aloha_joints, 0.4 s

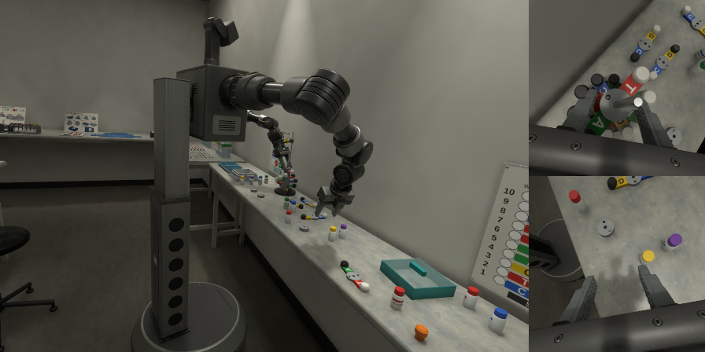R joints 88 97 -121 111 -42 14 -147, 305 -493 133, 19 47 -86, 93 -37 1, 58. L joints 78 29 -95 88 -47 -2 -106, 592 82 163, 17 -51 -84, -95 -31 0, 55. Torso joints 841. Base. Camera -413 -1085 467, 57 79 -24, 82 -56 9
[1.366, 0.498, -1.660, 1.540, -0.820, -0.029, -1.855, 0.50, 1.534, 1.691, -2.115, 1.938, -0.730, 0.249, -2.565, 0.52, 0.841, 0.000, 0.000, 0.000]

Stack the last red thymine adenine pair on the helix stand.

[1.406, 0.598, -1.633, 1.726, -0.877, -0.081, -1.745, 0.50, 1.447, 1.675, -2.214, 1.713, -0.499, 0.435, -2.589, 0.52, 0.841, 0.000, 0.000, 0.000]
